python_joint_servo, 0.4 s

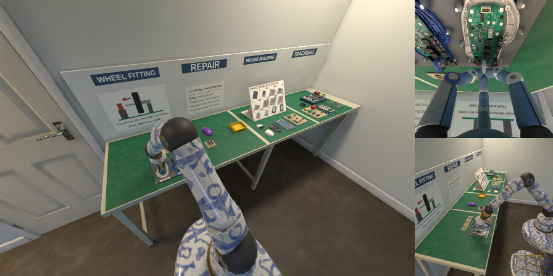R joints -11 38 5 101 -46 18 -3, 644 115 899, 50 -4 -87, 46 86 22, 2, tips 0 -11 146, 9 6 145, -5 3 144. Torso joints 532. Base. Camera 15 112 1564, 67 -35 -66, -46 -89 0
arm.servo_j([-0.193, 0.660, 0.095, 1.764, -0.807, 0.310, -0.046])
arm.gripper.move(0.002)
arm.move_thumb(0.000, -0.011, 0.146)
arm.move_index(0.009, 0.006, 0.145)
arm.move_middle(-0.005, 0.003, 0.144)
torso.move(0.532)
base.move(0.000, 0.000, 0.000)

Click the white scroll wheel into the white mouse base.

arm.servo_j([-0.181, 0.662, 0.106, 1.769, -0.814, 0.297, -0.067])
arm.gripper.move(0.000)
arm.move_thumb(0.000, -0.008, 0.144)
arm.move_index(0.005, 0.001, 0.143)
arm.move_middle(-0.004, 0.002, 0.143)
